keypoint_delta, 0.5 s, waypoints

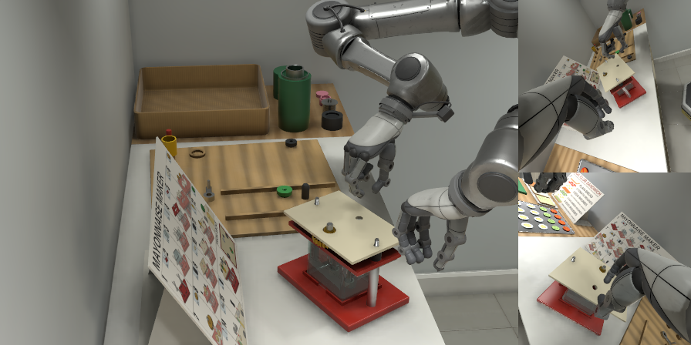R 203 734 1233, -5 99 -12, -80 -11 -59, 13, tips 16 30 123, 18 72 124, 7 47 80, -11 43 71. L 261 677 952, 0 100 0, 60 0 -80, 14, tips 16 -35 134, 25 -66 135, 6 -66 135, -11 -66 131. Base. Camera 925, 0 49 87, 100 0 0

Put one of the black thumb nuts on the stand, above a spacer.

R500500501497499497504500502t500500500i500500500m500500500r500500500 L521500463503500498496499504t500500500i500500500m500500500r500500500 B493479485
